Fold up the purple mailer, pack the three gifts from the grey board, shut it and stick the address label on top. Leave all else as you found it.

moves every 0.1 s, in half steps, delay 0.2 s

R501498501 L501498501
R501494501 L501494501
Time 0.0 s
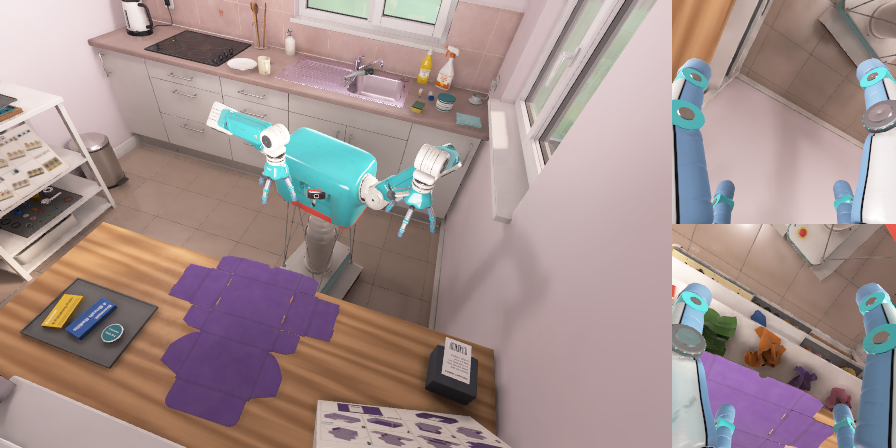C546 R468693474501600500587499450126t500427623i572500623m500572623r428500623e414654521 L574669426499600499414500551126t500573623i573500623m500427623r427500623e606651481

R501488501e496504490 L500488503e501492501
R500478503e493504484 L501478504e504482501
R500470503e495496486 L503470503e504474501
R503464503499500501500e497486489 L501464501e503466500
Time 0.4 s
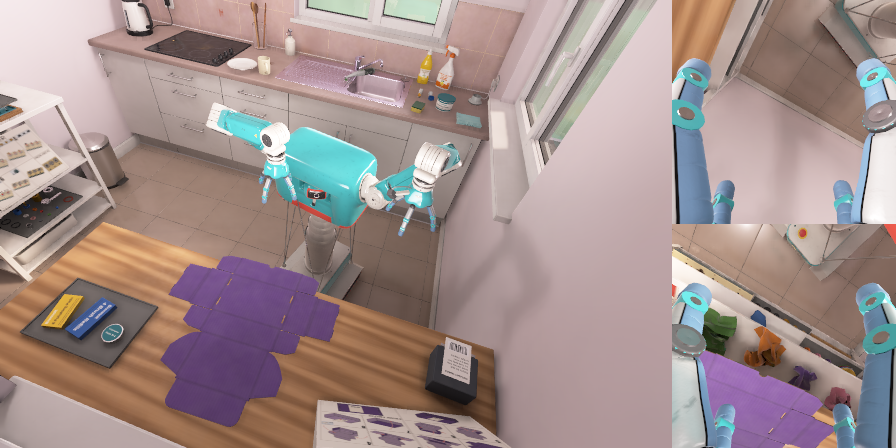C546 R468691474501600500587499450126t500427623i572500623m500572623r428500623e414655521 L574667426499600499414500551126t500573623i573500623m500427623r427500623e606650481

R503456503e500478492 L501456501499500501500e501460501
R501448501e503474492 L501448501e497456500
R500446500e504474493 L500446503e493456498
R500452500e504472496 L500452500e496458499
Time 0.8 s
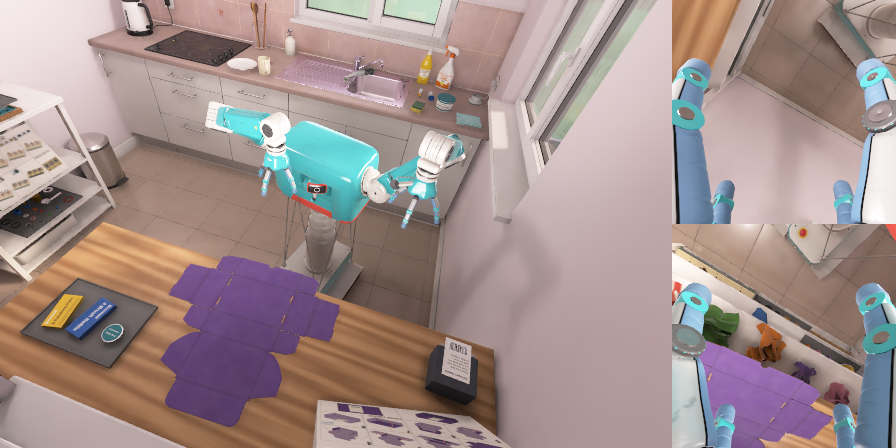C546 R469683475500600499587499450126t500427623i572500623m500572623r428500623e414652518 L574658427499600499414500551126t500573623i573500623m500427623r427500623e606643481

R501458501e503472497 L501458501e500460500
R501462501e500470497 L501460501e501460501
R500462503e500470497 L501460501e501460501
R500458503e501468499 L500458500e500460500
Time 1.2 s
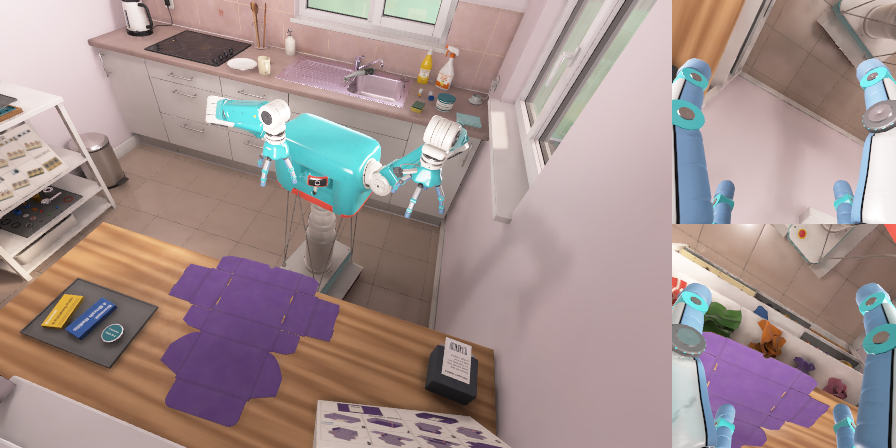C546 R469672475500600499587499450126t500427623i572500623m500572623r428500623e415644517 L574647427499600499414500551126t500573623i573500623m500427623r427500623e605631481

R500454500e503468497 L500454500e497458500
R501458501e503468497 L500458503e500460500
R501460501e501468499 L500460503e501460501
R500458500e503470497 L501458501e500460500
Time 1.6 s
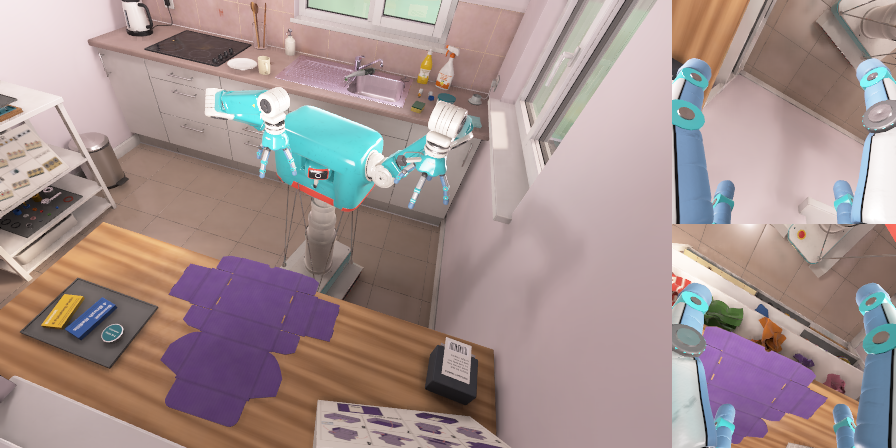C546 R469664475501600499587499450126t500427623i572500623m500572623r428500623e415638517 L574639426499600499414500551126t500573623i573500623m500427623r427500623e605624481

R500458500e503470497 L500458500e500460500
R501458501e501468499 L500458500e500458500
R501460501e501468499 L501458501e500460500
R501460501e501468499 L501460501e500460500
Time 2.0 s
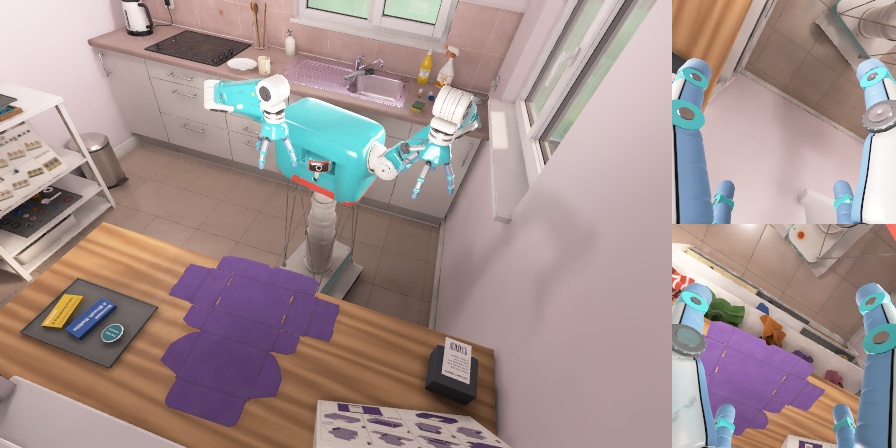C546 R469655474501600499587499450126t500427623i572500623m500572623r428500623e416631516 L574631426499600499414500551126t500573623i573500623m500427623r427500623e605615481

R501460501e501470496 L501460501e500460500
R500458500e501468496 L499458501e499460499
R499458501e501468499 L499458501e499460499
R500458503e501468499 L501458501e500460500
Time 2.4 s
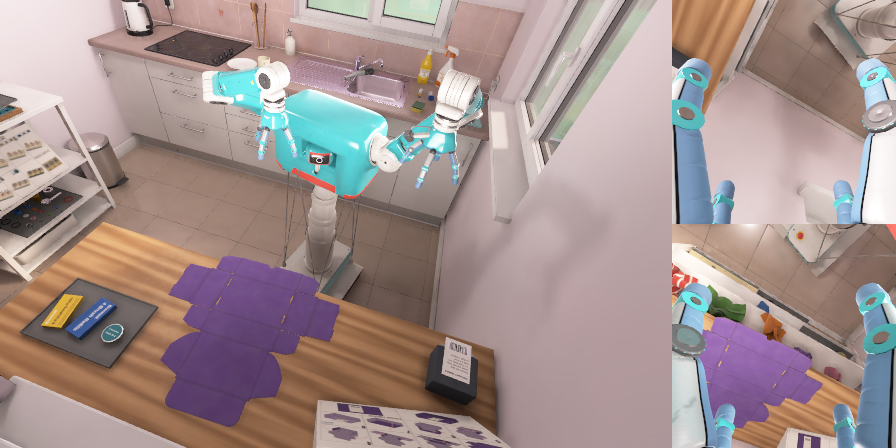C546 R469646474501600499587499450126t500427623i572500623m500572623r428500623e416624516 L574622426499600499414500551126t500573623i573500623m500427623r427500623e605606481

R501460501e501470496 L501460501e501462499
R501460501e501470496 L501460501e501462499
R500462500e501470496 L501462501501500499500e501462499
R500460500e501470496 L499458501e499460499
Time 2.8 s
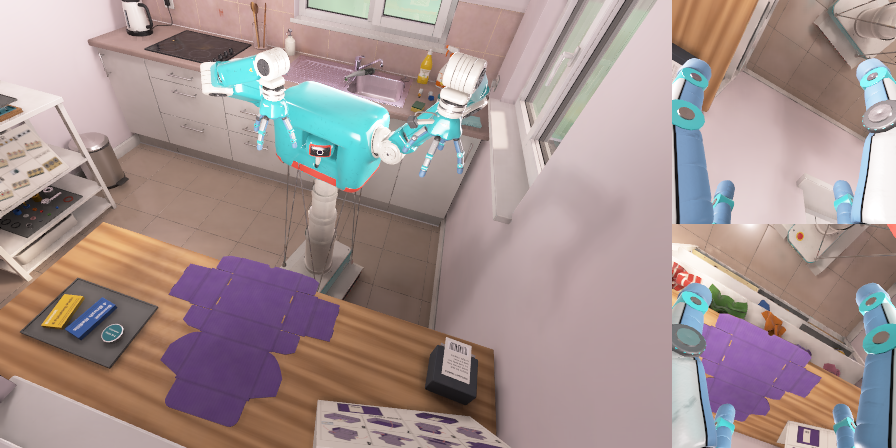C546 R468638474501600499587499450126t500427623i572500623m500572623r428500623e417617515 L574613426499600499414500551126t500573623i573500623m500427623r427500623e605598481

R501458501e503470494 L499458501e501460499
R501462501e500470494 L501462501e506462500
R501468501e497470497 L503470500e511464500
R500478503e497478500 L501478501e508476500
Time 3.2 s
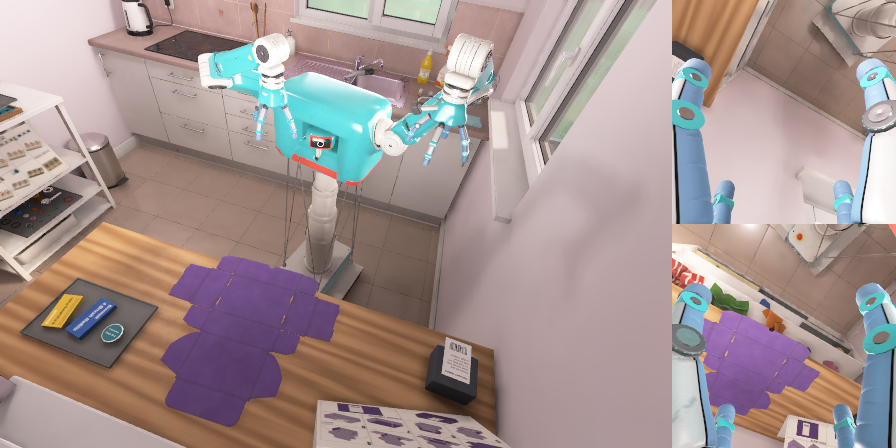C546 R468629474501600499587499450126t500427623i572500623m500572623r428500623e417610514 L574605426500600500414500551126t500573623i573500623m500427623r427500623e605589481

R500488503e500490500 L501486501e503490500
R500494500501500499500
hold
hold
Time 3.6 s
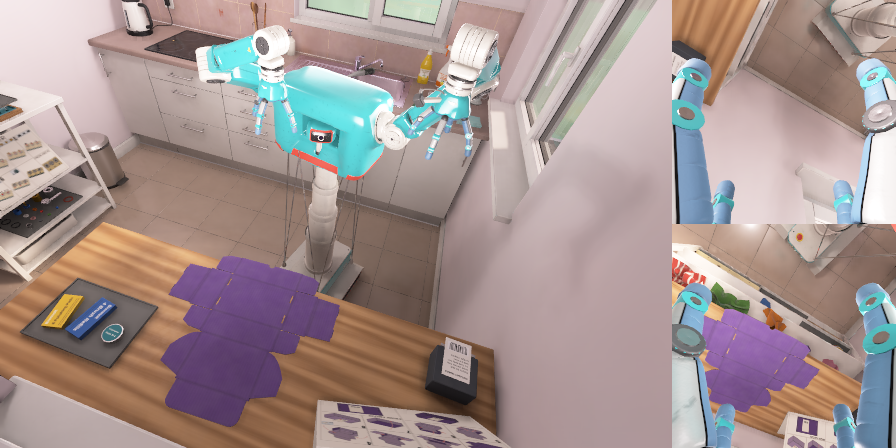C546 R468626474501600499587499450126t500427623i572500623m500572623r428500623e416605514 L574601426499600500414500551126t500573623i573500623m500427623r427500623e606583481

hold
B500500496
B500500484
B500500466
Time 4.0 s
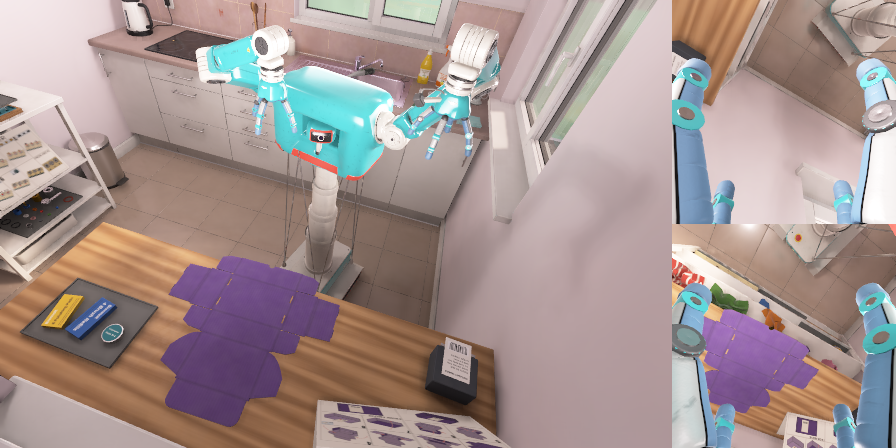C546 R468626474501600500587499450126t500427623i572500623m500572623r428500623e417605513 L574601426500600500414500551126t500573623i573500623m500427623r427500623e606583481

R499496504 L499498501 B500499451
L494498500 B500498442
R497498500 B500497441
B500495446
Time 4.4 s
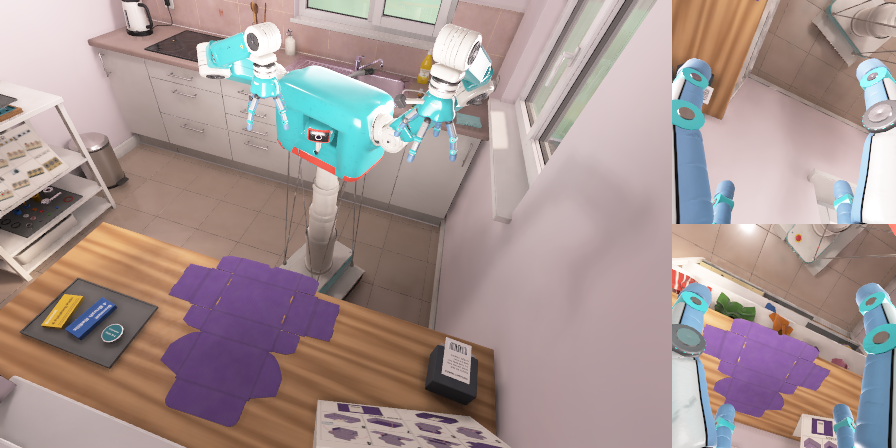C546 R461625479501600500581499441126t500427623i572500623m500572623r428500623e414605521 L561601420499600500420500560126t500573623i573500623m500427623r427500623e600583472

B500494460
B500492478
L504496501 B503491492
R506496503 L508496503 B513490497
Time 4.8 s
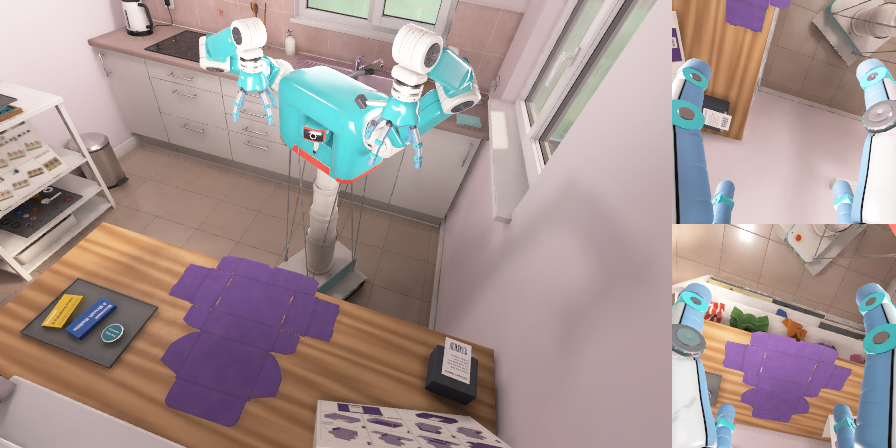C546 R452626486501600499572499430126t500427623i572500623m500572623r428500623e412605537 L542601413500600500429500570126t500573623i573500623m500427623r427500623e587583458

B528490503
B541491518
B550493523
L499502493 B557494524
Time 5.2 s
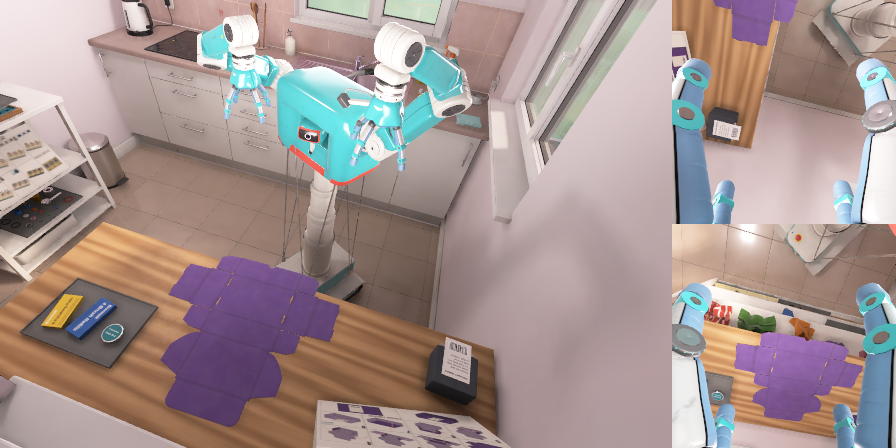C546 R442625482501600499569499427126t500427623i572500623m500572623r428500623e404605534 L529600406499600499432500574126t500573623i573500623m500427623r427500623e575583448

R504496501 B560496524
B559497524
B556497524
L503498500 B549498524
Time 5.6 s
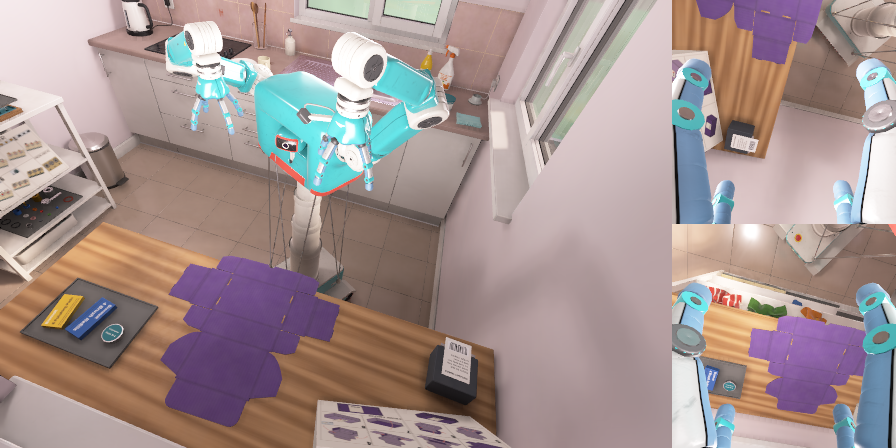C546 R424625465501600499569499427126t500427623i572500623m500572623r428500623e386605517 L511601388499600500432500574126t500573623i573500623m500427623r427500623e558583431

B536499524
B523499521
B510500517
L506496506 B503500518
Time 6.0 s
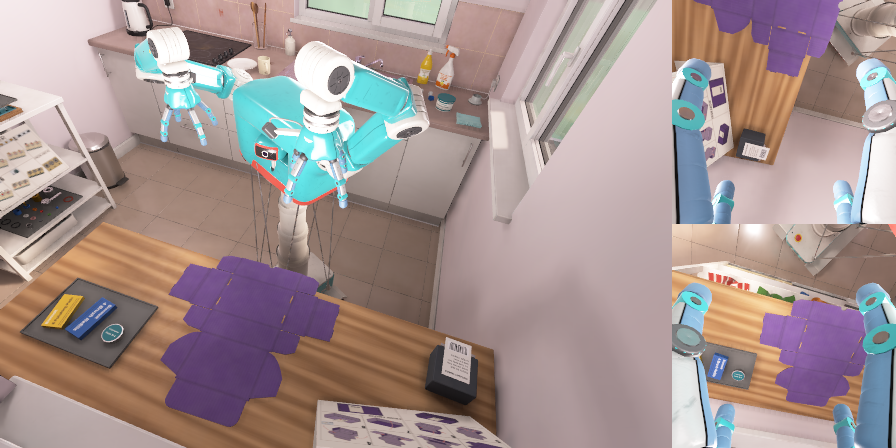C546 R414626452501600500570499429126t500427623i572500623m500572623r428500623e376605506 L502601378500600500431500572126t500573623i573500623m500427623r427500623e549583423

L503496503 B501501523
L500498500 B501502533
B500502544
R503498500 L503498500 B500503554
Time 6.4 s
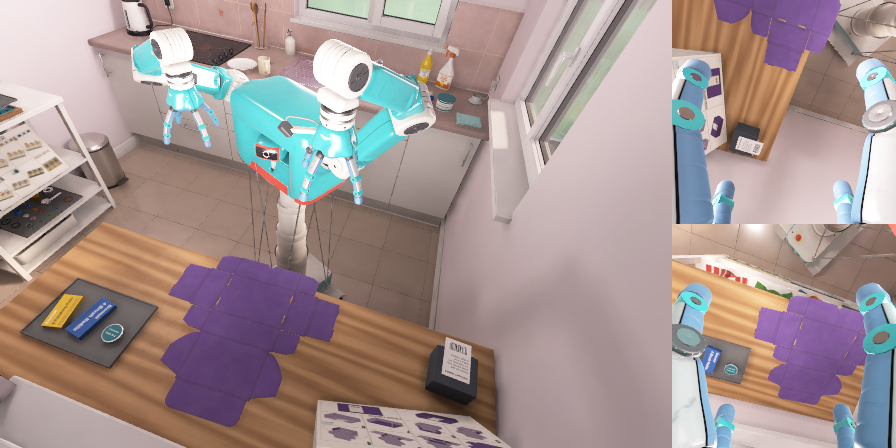C546 R417625449501600499574499433126t500427623i572500623m500572623r428500623e375605500 L510601380500600500426500568126t500573623i573500623m500427623r427500623e552583426

B500505561
B500507568
R501498499 L501498499 B500509573
L503498500 B501510577
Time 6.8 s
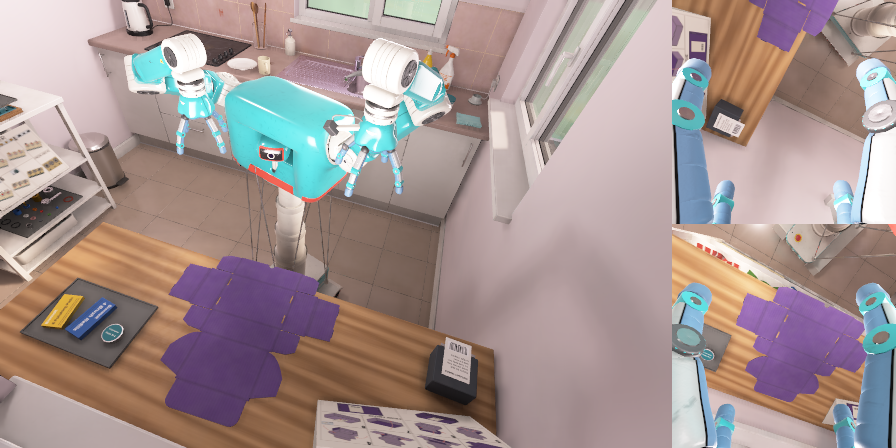C546 R427625442501600500584499446126t500427623i572500623m500572623r428500623e377605485 L531601389499600499416500555126t500573623i573500623m500427623r427500623e563583440

B501513575
B500515568
B499518563
B499520559
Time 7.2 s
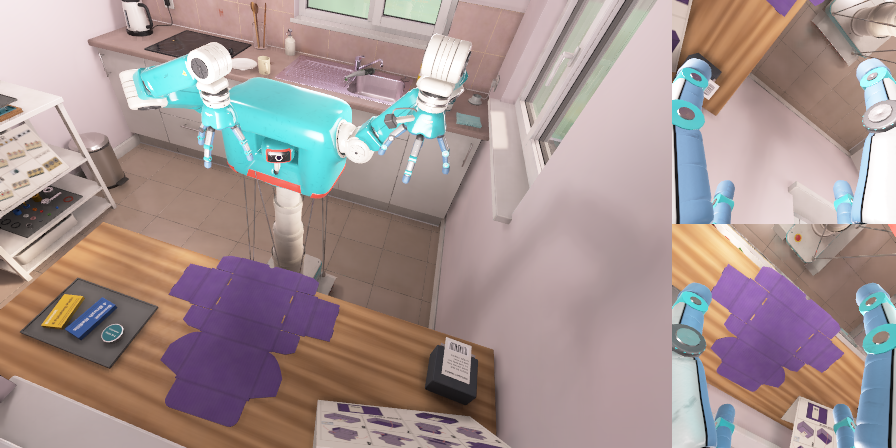C546 R444625432501600500595499468126t500427623i572500623m500572623r428500623e384605463 L557601406499600499406500533126t500573623i573500623m500427623r427500623e577583463

B499522553
L500498500 B498523545
L499498499 B498525536
B500526532
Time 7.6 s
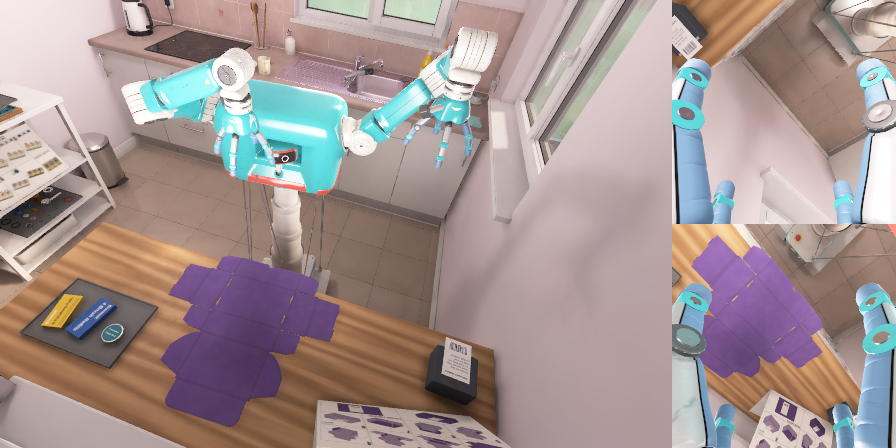C546 R457626428501600500599499484126t500427623i572500623m500572623r428500623e394605447 L573601421500600499401500517126t500573623i573500623m500427623r427500623e582583482

B501527519
hold
L497498497
hold
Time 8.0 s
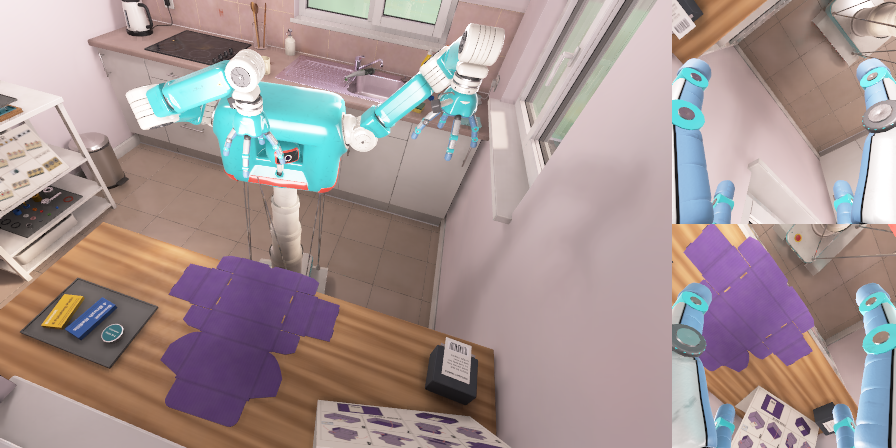C546 R462626428501600500600499491126t500427623i572500623m500572623r428500623e398605442 L578601428500600499401500510126t500573623i573500623m500427623r427500623e584583491

R500496503
hold
hold
hold
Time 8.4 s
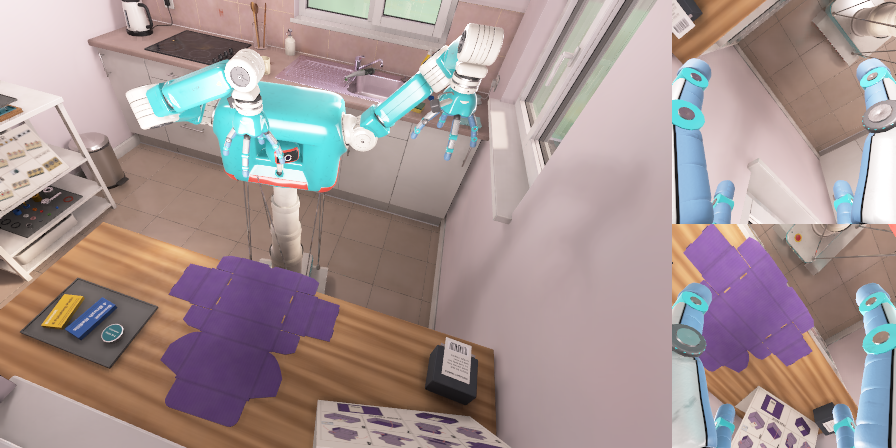C546 R462625429501600500600499491126t500427623i572500623m500572623r428500623e398605443 L578601429500600499401500510126t500573623i573500623m500427623r427500623e584583492

hold
hold
R497500500503504500500t500501500i499500500m500499500r501500500 B500500500
R483518488514522500500t500509500i491500500m500491500r509500500e480498503
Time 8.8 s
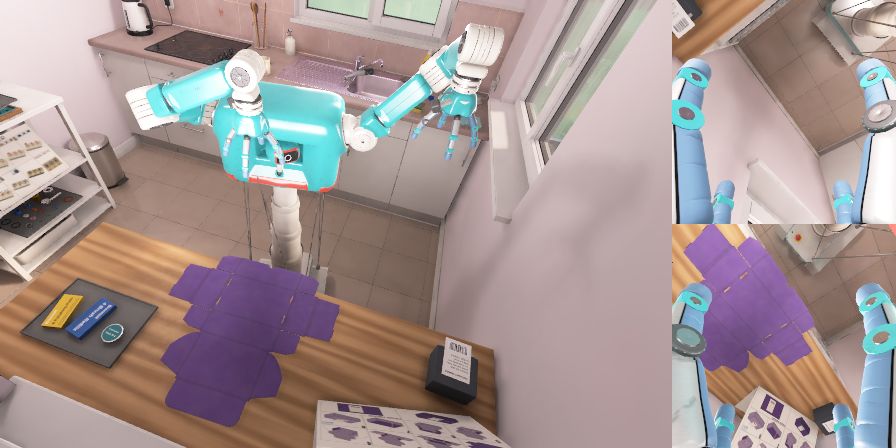C546 R462625429501600500600499491126t500427623i572500623m500572623r428500623e398605443 L578601429500600499401500510126t500573623i573500623m500427623r427500623e584583492

R471538487525542500500t500512500i488500500m500488500r512500500e463494505
R458544474531552500500t500511499i489500499m500489499r511500499e453492506 L496496496500502500500
R454550470534554501500t500508499i490500499m500490499r510500499e455498505 L492498486
R458548474535554502500t500506500i489500500m500489500r511500500e462516498
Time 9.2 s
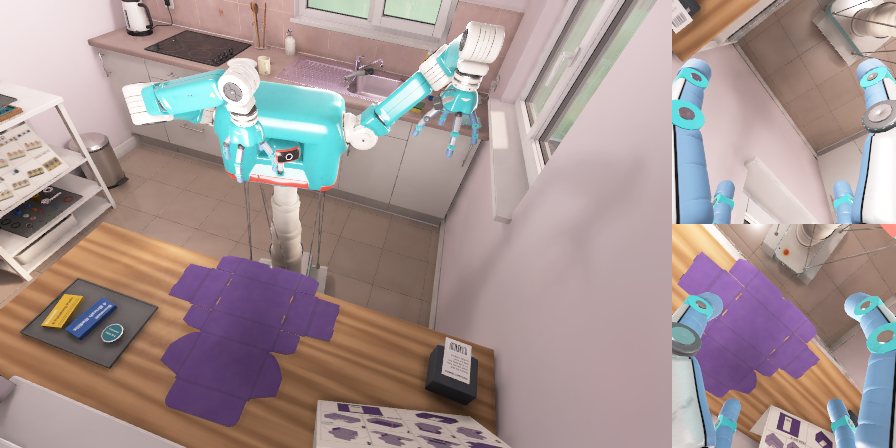C546 R457633426503599516594503466108t500439623i561500623m500561623r439500623e392604444 L578601430500600499401500510126t500573623i573500623m500427623r427500623e584583493

R466544483534552503500t500505500i488500500m500488500r512500500e472536488 L503496511
R469544483534550503500t500505500i488500500m500488500r512500500e475538488 L505496514
R466546477534550503500t500506500i488500500m500488500r512500500e470544490 L503498506500498500500
R462548473534552503500t500508500i488500500m500488500r512500500e468546490 L501498501
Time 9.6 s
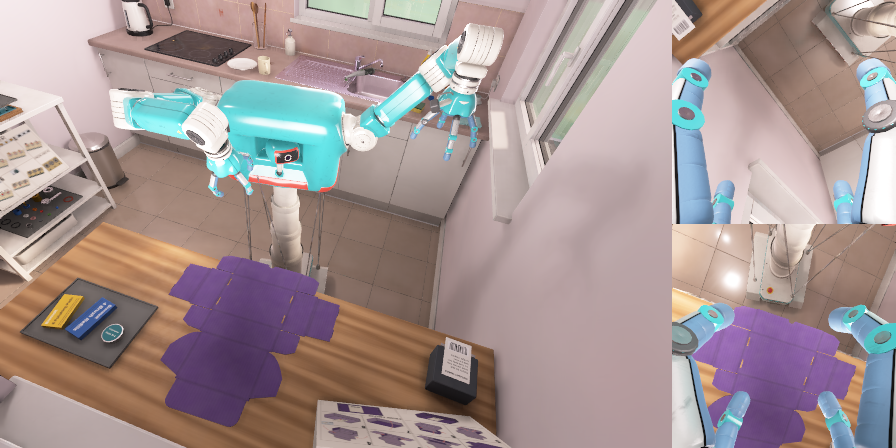C546 R449642421511592537576516437090t500446623i549500623m500549623r451500623e386608443 L577601429500600499401500511126t500573623i573500623m500427623r427500623e583583492

R461548474532550505500t500509500i488500500m500488500r512500500e466544494 L501498501
R461546480532550505500t500509500i488500500m500488500r512500500e466548494
R462546481534550503500t500511500i493500500m500493500r507500500e463552497
R461546477534550503500t500512500i495500500m500495500r505500500
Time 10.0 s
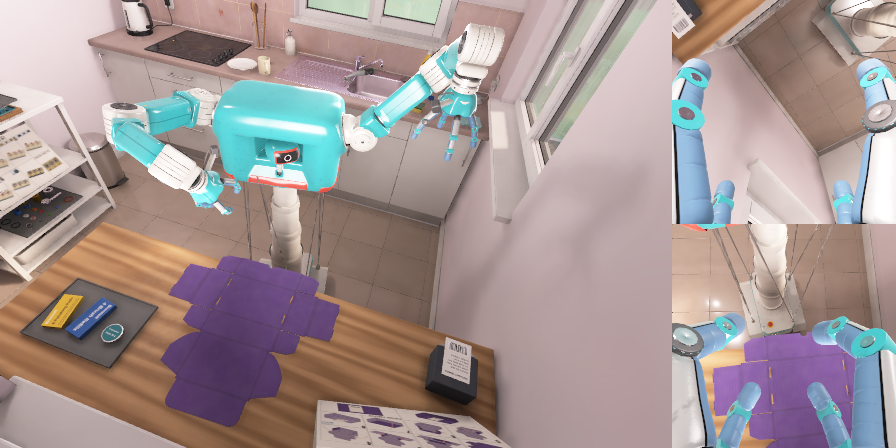C546 R441653415526581553546538420066t500455623i535500623m500535623r465500623e379618441 L578601429500600500401500510126t500573623i573500623m500427623r427500623e584583492

R461546474535550505500t500512500i496500500m500496500r504500500
R462546475537550503500t500502500i494500499m500494499r506500499
R462546478535552502500t500509497i482500494m500482494r518500494
R461544480534550503500t500502499i498500499m500498499r502500499
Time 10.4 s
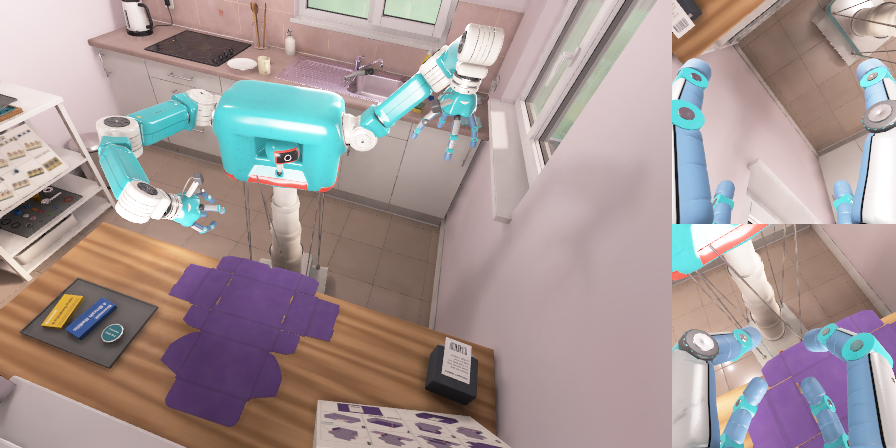C546 R433663410546566559513561422045t500469623i528500623m500528623r472500623e372628441 L578601429500600500401500510126t500573623i573500623m500427623r427500623e584583492

R459544478535550505500t500511497i489500496m500489496r511500496e466560514 Le499500499
R461544477537550503500t500500502i508500503m500508503r492500503e466568514
R461544477537548503500e469566519
R461542480538548505500e468564525
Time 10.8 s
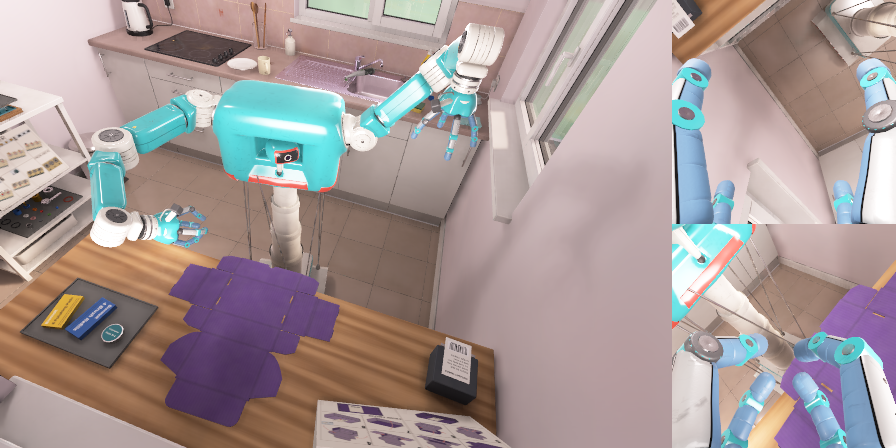C546 R424674404567551553484581443028t500477621i518500620m500518620r482500620e363640443 L578601429500600500401500510126t500573623i573500623m500427623r427500623e584583492

R465540481535546505500e471556525
R478524488521528502500
hold
hold
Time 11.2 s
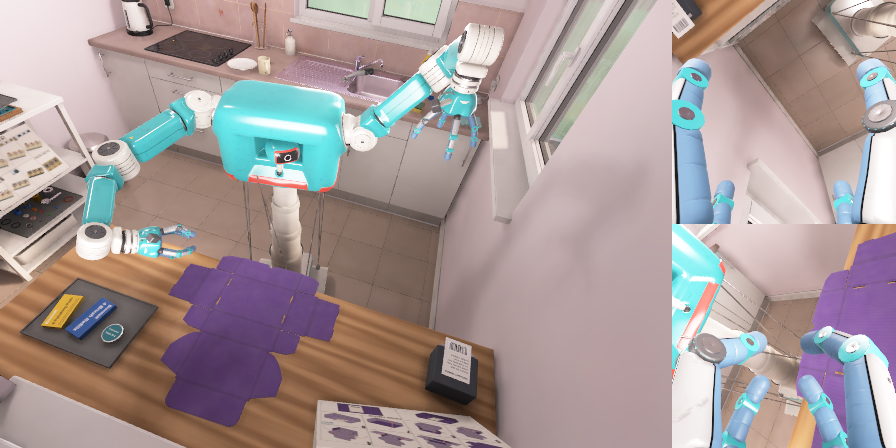C546 R417683399582541540467591475039t500473623i526500623m500526623r474500623e357653448 L578601429500600500401500510126t500573623i573500623m500427623r427500623e584583492

hold
hold
hold
hold
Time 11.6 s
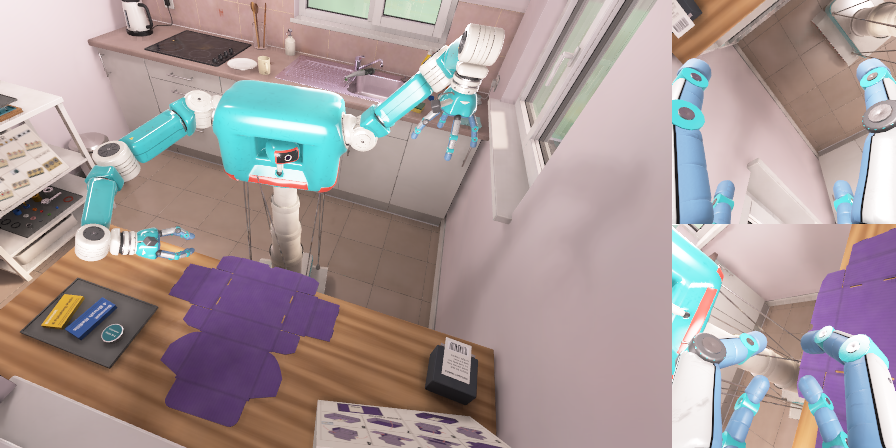C546 R417683399583540539467591477039t500473623i526500623m500526623r474500623e356655448 L578601429500600500401500510126t500573623i573500623m500427623r427500623e584583492

R503496503
hold
R500496503
hold
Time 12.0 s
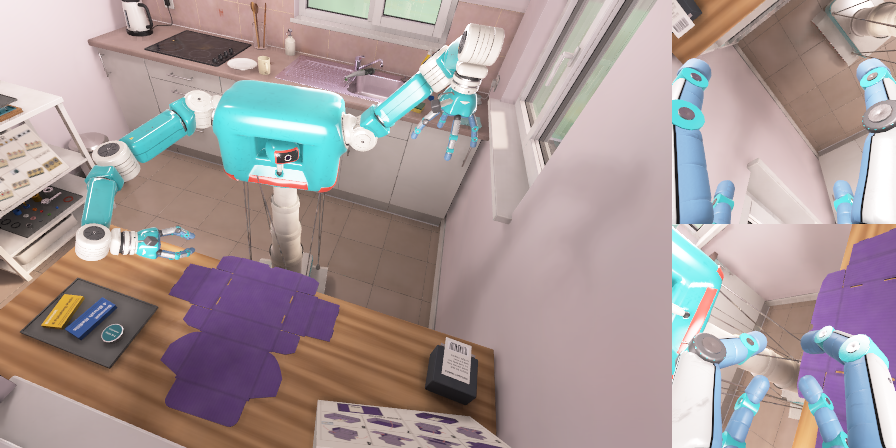C546 R417683399583540539467591477039t500473623i526500623m500526623r474500623e356655448 L578601429500600500401500510126t500573623i573500623m500427623r427500623e584583492

hold
R485516493517520503500e490526513
R468536481534542506500e480548525
R461546477540548506500e480552528
R464544477540548506500e478542529
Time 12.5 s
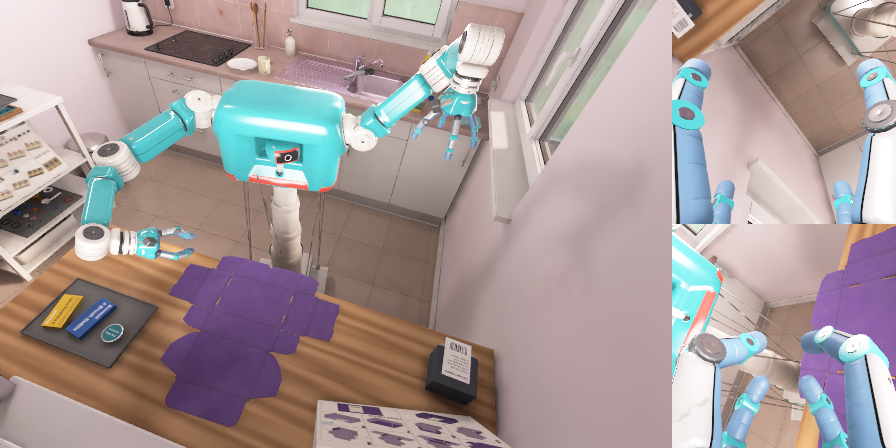C546 R416684398585539536465592483039t500473623i526500623m500526623r474500623e355657450 L578601429500600500401500510126t500573623i573500623m500427623r427500623e584583492

R468542478540548506500e477530528
R466542477540548506500e480530528
R464542477538548505500e481528527
R464542477538548505500
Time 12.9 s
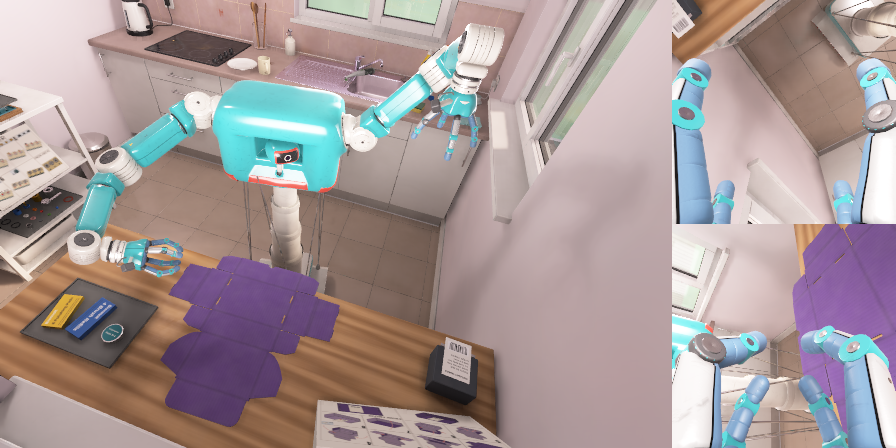C546 R408694392592535515462589526039t500473623i526500623m500526623r474500623e350666456 L578601429500600500401500510126t500573623i573500623m500427623r427500623e584583492

R462542475538548505500
R464540480535544502500
R478522488523528500500
R494506497
